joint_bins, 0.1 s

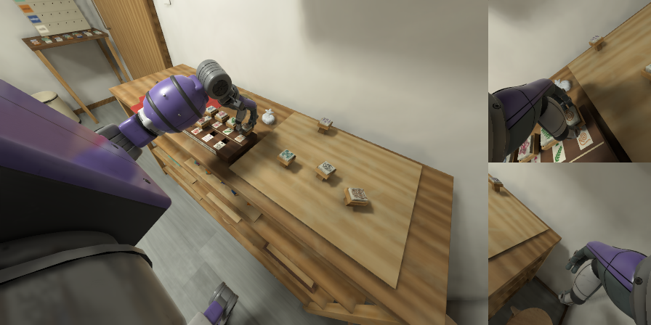R joints 68 54 -6 101 59 -90 5, 551 -371 951, 0 0 -100, 99 17 0, 46, tips 15 16 124, 23 77 125, 6 77 125, -10 40 66. L joints 51 57 -8 109 50 -77 20, 530 357 860, 0 0 -100, -100 2 0, 37, tips 15 -20 124, 24 -72 125, 6 -72 126, -10 -42 57. Torso joints 355. Base. Head 41 50. Camera 166 50 1230, 49 42 -77, 65 -76 0

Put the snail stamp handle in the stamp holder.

128 128 128 128 128 128 128 124 128 128 128 128 128 128 128 128 128 128 128 128 127 128 128 128 128 128 128 59 128 128 128 128 128 128 128 128 128 128 128 128 128 128 128 128 128 128
